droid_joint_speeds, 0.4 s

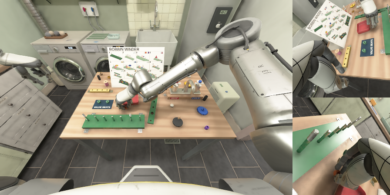R joints 99 32 -108 117 64 -19 12, 493 128 26, 20 6 -98, -28 96 0, 9, tips 17 38 134, 26 64 136, 7 62 135, -11 43 68. L joints 20 101 -10 102 128 -68 -42, 519 508 202, 0 -1 -100, -58 82 -1, 5, tips 16 -36 134, 17 -66 135, 7 -47 80, -11 -44 71. Torso joints 636. Base. Head 0 48. Camera 134 2 512, 67 0 -75, 0 -100 0

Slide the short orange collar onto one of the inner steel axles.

[0.37, 0.02, 0.06, 0.03, 1.56, 0.09, -1.52, 1.00, -0.001, -0.003, 0.000, 0.000, 0.000, 0.000, -0.001, -0.002, 0.000, 0.000, 0.001, -0.011, 0.02, -0.01, -0.01, 0.00, -0.02, -0.01, 0.02, 0.95, 0.000, 0.000, 0.000, 0.000, 0.000, 0.000, 0.000, 0.000, 0.000, 0.000, 0.000, 0.000, -0.001, 0.000, 0.000, 0.000, 0.00, 0.00]
